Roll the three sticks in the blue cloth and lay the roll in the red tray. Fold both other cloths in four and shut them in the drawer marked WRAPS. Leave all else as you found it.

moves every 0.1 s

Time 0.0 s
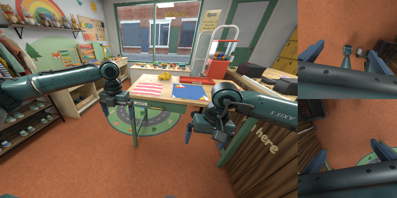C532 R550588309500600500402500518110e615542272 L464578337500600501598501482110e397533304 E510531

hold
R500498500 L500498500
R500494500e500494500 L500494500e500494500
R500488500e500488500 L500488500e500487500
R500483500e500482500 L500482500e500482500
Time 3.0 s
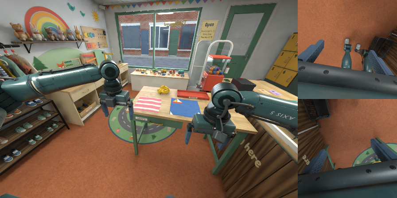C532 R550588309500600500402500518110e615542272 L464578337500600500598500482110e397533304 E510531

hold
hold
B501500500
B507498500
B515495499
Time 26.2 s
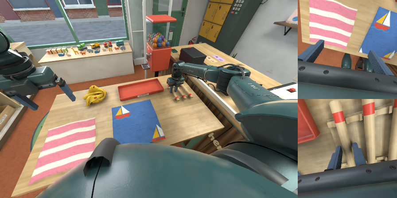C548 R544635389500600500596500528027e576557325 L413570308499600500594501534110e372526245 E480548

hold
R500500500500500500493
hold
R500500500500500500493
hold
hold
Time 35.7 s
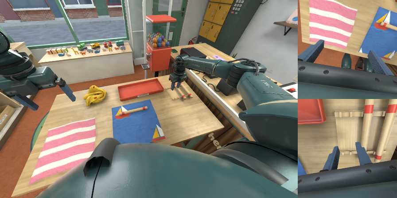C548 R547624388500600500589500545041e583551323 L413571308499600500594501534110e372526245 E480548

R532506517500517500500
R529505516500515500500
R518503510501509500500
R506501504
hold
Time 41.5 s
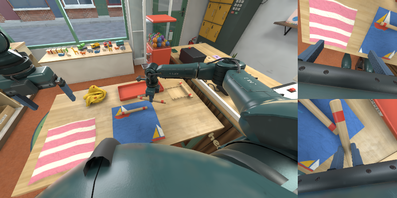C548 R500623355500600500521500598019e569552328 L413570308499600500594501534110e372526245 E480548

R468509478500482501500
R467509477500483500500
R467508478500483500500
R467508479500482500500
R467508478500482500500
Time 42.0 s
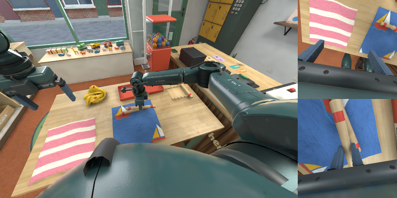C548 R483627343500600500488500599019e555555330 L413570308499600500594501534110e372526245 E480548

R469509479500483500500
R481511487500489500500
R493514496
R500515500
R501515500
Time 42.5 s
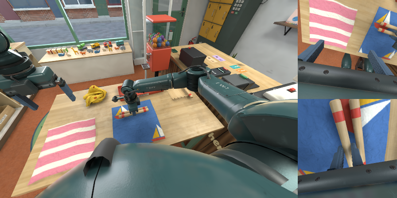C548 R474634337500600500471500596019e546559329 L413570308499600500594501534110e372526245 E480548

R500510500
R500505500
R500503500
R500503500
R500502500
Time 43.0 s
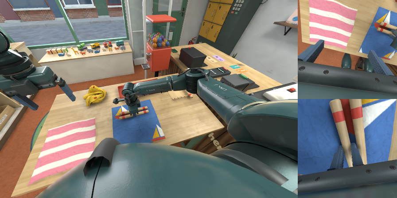C548 R474637337500600500472500596019e546561328 L413570308499600500594501534110e372526245 E480548

hold
hold
R500501500500500500510
R500501500500500500505e499496501
Re499496501
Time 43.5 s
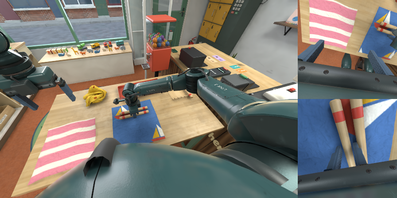C548 R474638337500600500472500596024e546561328 L413570308499600500594501534110e372526245 E480548

hold
hold
hold
R500493500
R500486500
R500483500
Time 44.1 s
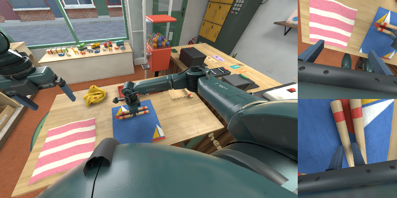C548 R474635337500600500472500596024e546559329 L413571308499600500594501534110e372526245 E480548

R500484500
R500484501
R500485500
R500491499
hold
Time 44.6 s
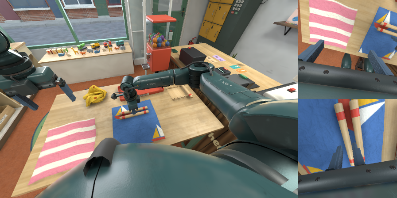C548 R474627337500600500471500596024e547555330 L413571308499600500594501534110e372526245 E480548

hold
hold
R516497510500508500503
R532495521500515500506
R540493525500518500500
R539493525500518500500
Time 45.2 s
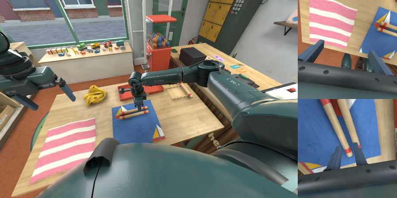C548 R485626344500600500489500599030e557554330 L413570307499600500594501534110e372526245 E480548

R538493524500518500500
R539494524500518500505
R539493524500518500500
R538493524500518500503
R538493524500518500500
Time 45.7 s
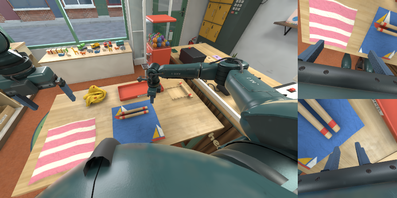C548 R506622358500600500523500597038e573551327 L413570308499600500594501534110e372526245 E480548

R539494524500518500500
R539493524500518500500
R538494524500518499500
R537498523500517499500
R536503522500517500503
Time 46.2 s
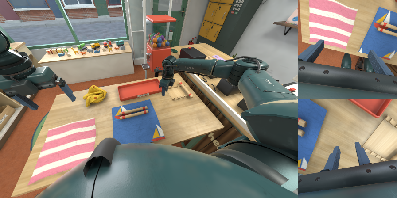C548 R526619370500600500553500585038e583549323 L413571308499600500594500534110e372526245 E480548

R536506521501517500500
R536506521501517500500
R536506521500517500500
R536506522500516500500
R536506522500516500500
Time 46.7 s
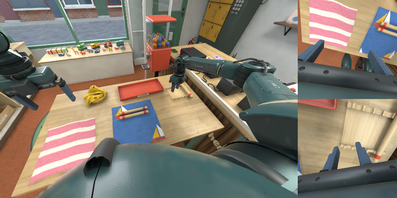C548 R546622382500600500577500564041e587550321 L413571308499600500594501534110e372526245 E480548

R536505521500517499500
R536505521501517499500
R535506521501517500500
R535506521500516500500
R533505520500515500500
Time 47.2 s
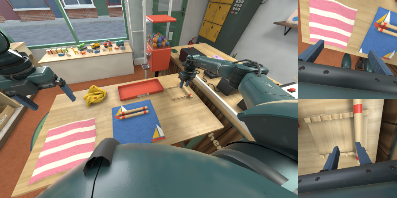C548 R565625394500600500593500536041e583552323 L413570308499600500594501534110e372526245 E480548

R521503513501510499500
hold
hold
R500499500500500500500
hold
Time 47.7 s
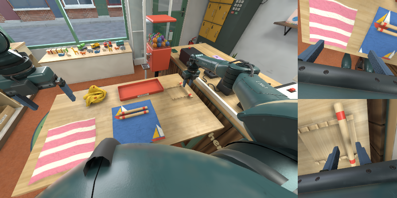C548 R570626397500600500596500528041e580553324 L413571308499600500594501534110e372526245 E480548

R500500500
R500501500
R500506500
R500512500
R500514500
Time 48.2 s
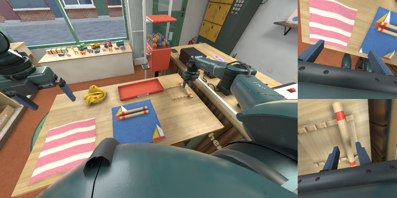C548 R570629397500600500596500528041e578554324 L413571308499600500594501534110e372526245 E480548

R500514500
R500514500
R499513500
R500508500
hold
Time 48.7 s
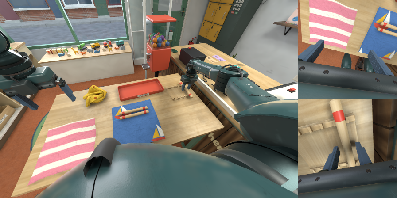C548 R570635397500600500596500528041e575558325 L413571307499600500594501534110e372526245 E480548

hold
hold
R500500500500500500493
hold
hold
R500500500500500500493
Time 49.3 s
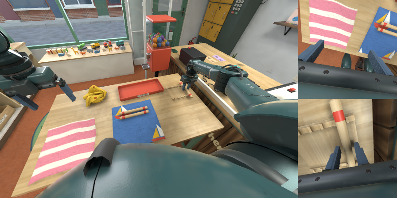C548 R570635397500600500596500528029e575558325 L413571308499600500594501534110e372526245 E480548

hold
R500500500500500500493
hold
R500500500500500500493
hold
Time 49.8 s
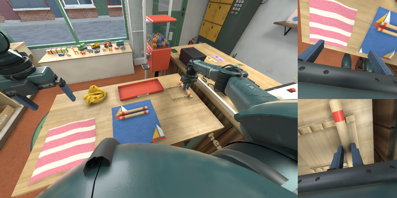C548 R570635397500600500596500528019e575558325 L413571308499600500594501534110e372526245 E480548

hold
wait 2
R500493500
R500486500
R500483500
R500484500
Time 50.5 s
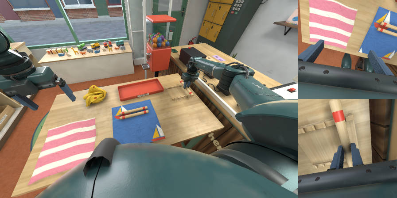C548 R570631397500600500596500528019e578556325 L413571308499600500594501534110e372526245 E480548

R500484500
R498485498500499500500
R485489489500493500500
R471493480500486500500e521490492
R464495475499483500500
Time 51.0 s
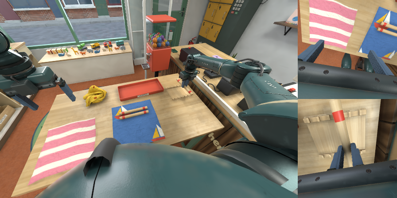C548 R562624391500600501591499541019e585551322 L413571308499600500594501534110e372526245 E480548

R463495474499483500500
R463496474499483500500
R463496474500483501500
R463495474500483501500
R463495474500483500500
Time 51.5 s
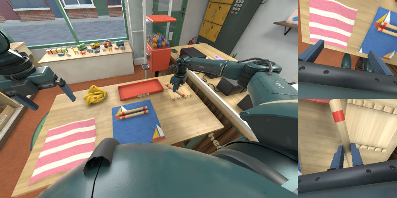C548 R543621377500600501574499567019e590549320 L413571308499600500594501534110e372526245 E480548

R463495475499483500500
R463495475499483500500
R464495475499484500500
R463496474500483500500
R463501474500483500500e485499508
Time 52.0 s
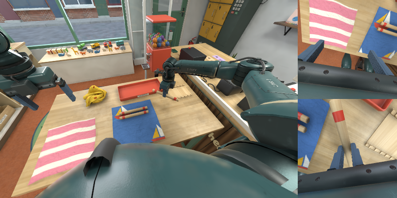C548 R523619363500600501549499587019e585549322 L413571308499600500594501534110e372526245 E480548

R464506474500482500500
R464508474499482500500
R464509474499482501500
R464509474500482501500
R464509474500482500500
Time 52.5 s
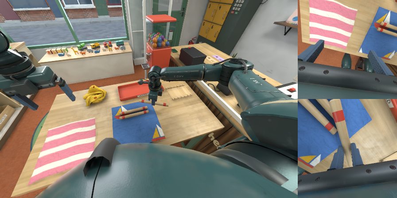C548 R503623349500600500517500599019e575551326 L413570308499600500594501534110e372526245 E480548

R464508474500483500500
R463508474500483500500
R464508474500482500500
R464508474500482500500
R464508475500482500500
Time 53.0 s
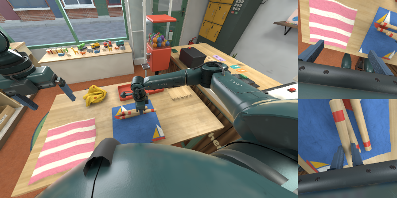C548 R484628335500600500484500599019e559555329 L413570308499600500594501534110e372526245 E480548

R466509476500483500500
R479512485500490501500
R493514495
R500515500
R501515500500500500500
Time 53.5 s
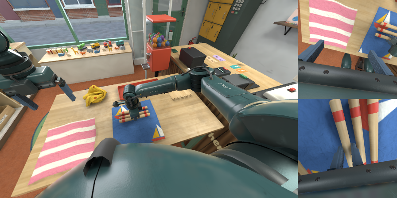C548 R476635329500600500472500596019e549559329 L413570308499600500594501534110e372526245 E480548

R500510500
R500505501
R501503500
R501503500
hold
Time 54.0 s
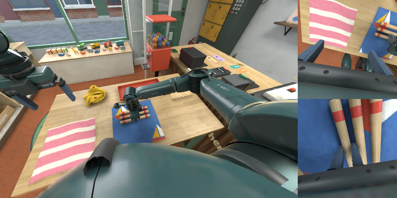C548 R477637330500600500472499596019e549561328 L413570308499600500594501534110e372526245 E480548

hold
hold
R500500499500500500510
R500500500500500500505
R500500500
hold
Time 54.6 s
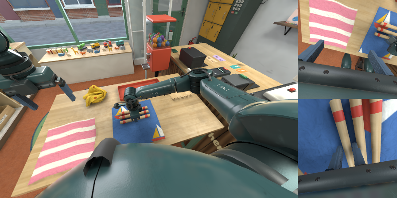C548 R477637330500600500472500596024e549561328 L413570308499600500594501534110e372526245 E480548

hold
hold
hold
hold
R500493500
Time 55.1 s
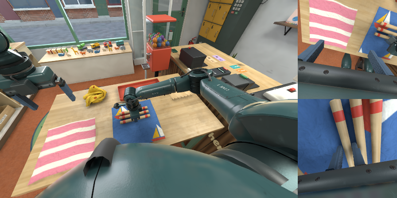C548 R477637330500600500472500596024e549561328 L413570308499600500594501534110e372526245 E480548

R500486500e500490503
R500483500
R500485501500500499514
R499491503
R498496505500500500522
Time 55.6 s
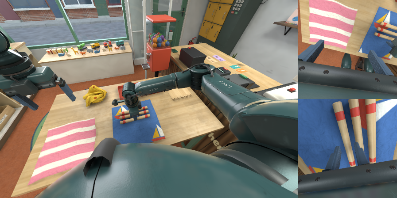C548 R476631330500600500472500596038e549557329 L413570308499600500594501534110e372526245 E480548

R498499506
R498499506500500500518
R498499506
R498499506500500500518
R498499506
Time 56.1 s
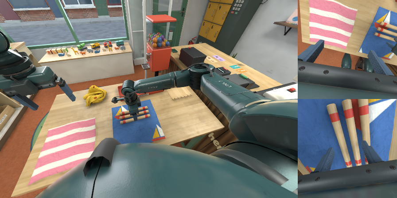C548 R475630333500600500472500596073e548557329 L413570308499600500594501534110e372526245 E480548

R498499506500500500518
R498499506
R498499506500500500518
R499499507
R499500506
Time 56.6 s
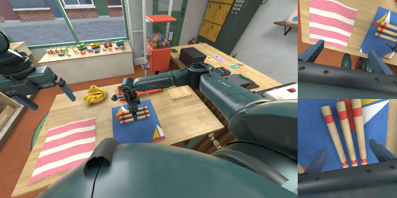C548 R474629337500600500472500596104e547556329 L413570308499600500594501534110e372526245 E480548

R499500503
hold
hold
R500505500
R500511500500500500496
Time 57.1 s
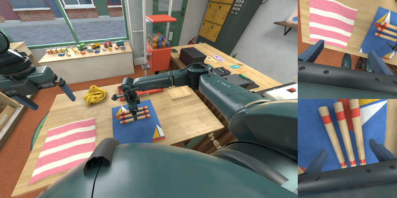C548 R474631337500600500472500596104e547557329 L413570308499600500594501534110e372526245 E480548

R501514500
R500513500500500500494
R500512500
R500512500
R500507500
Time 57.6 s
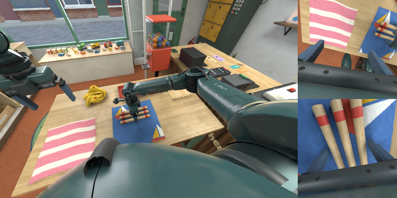C548 R474638337501600500472500596098e546560328 L413570308499600500594501534110e372526245 E480548

hold
hold
R500500500500500500497
hold
hold
hold
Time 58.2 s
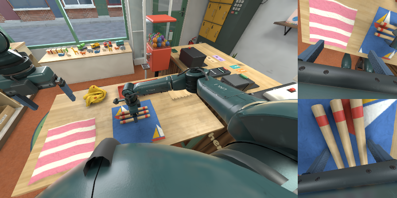C548 R474638337500600500472500596095e546560328 L413570308499600500594501534110e372526245 E480548

R500500500500500500497
hold
R500500500500500500497
hold
R500500500500500500497
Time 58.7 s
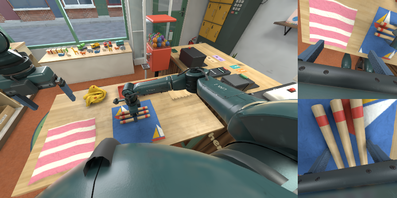C548 R474638337500600500472500596086e546560328 L413570308499600500594501534110e372526245 E480548

R500499500
R500498500500500500497
R500497501
R500497501500500500497
R500497500
